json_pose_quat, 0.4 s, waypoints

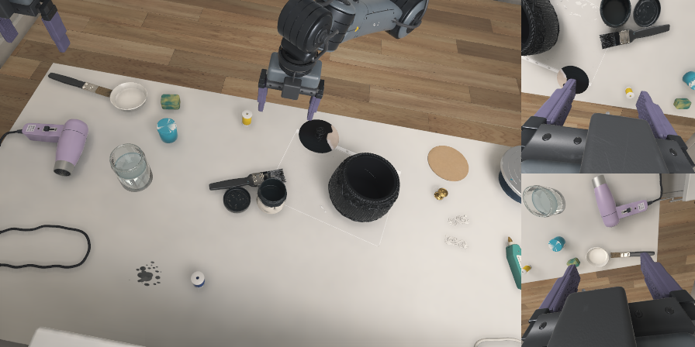R 403 -518 302, 0 0 -100, 0 -100 0, 94. L 391 -21 219, 0 0 -100, 0 -100 0, 94. Base. Camera 880 -38 799, -48 -1 -88, -17 98 8
{"right": {"position": [0.403, -0.518, 0.302], "rotation": [0.001, 1.000, 0.000, 0.000], "gripper": 0.094}, "left": {"position": [0.391, -0.021, 0.219], "rotation": [0.001, 1.000, 0.000, 0.001], "gripper": 0.094}, "base": [0.000, 0.000, 0.000]}

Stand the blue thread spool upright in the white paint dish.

{"left": {"position": [0.391, -0.021, 0.220]}, "base": [-0.004, 0.007, 0.070]}
